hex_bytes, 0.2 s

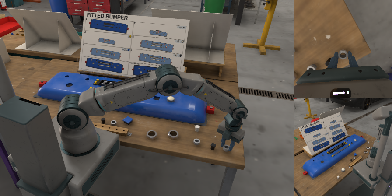R 386 858 824, 0 100 0, 71 0 -70, 31. Base. Camera 890, 0 57 82, 100 0 0

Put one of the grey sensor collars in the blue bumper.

8776F26EF7E47FA7E4FF0800800800
